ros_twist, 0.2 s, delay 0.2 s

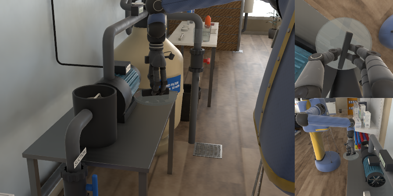R 522 -680 729, -1 1 -100, -54 84 1, 10, tips 0 -16 176, 15 19 178, -15 14 177. Camera 275 723 1224, 19 -92 -35, -98 -20 1

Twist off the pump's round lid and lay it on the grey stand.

twist: {linear: {x: 0.033, y: -0.229, z: -0.058}, angular: {x: 0.00, y: 0.00, z: 0.00}}
gripper: {position: 0.000}
thumb: {thumb_x: 0.000, thumb_y: 0.000, thumb_z: 0.000}
index: {index_x: 0.000, index_y: 0.000, index_z: 0.000}
middle: {middle_x: 0.000, middle_y: 0.000, middle_z: 0.000}
